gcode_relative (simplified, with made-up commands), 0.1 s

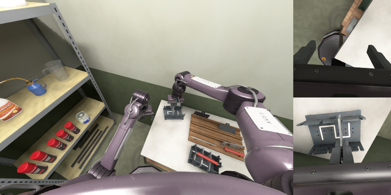R 575 -245 808, -1 0 -100, 6 100 0, 3. L 443 1 883, 0 0 -100, 0 -100 0, 110. Base. Camera 134 -7 1451, 65 -4 -76, -6 -100 0

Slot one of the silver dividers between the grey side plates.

T1 G91 G1 X-0.2 Y0.4 Z-7.7 A0.0 B0.0 C0.0 S0.0
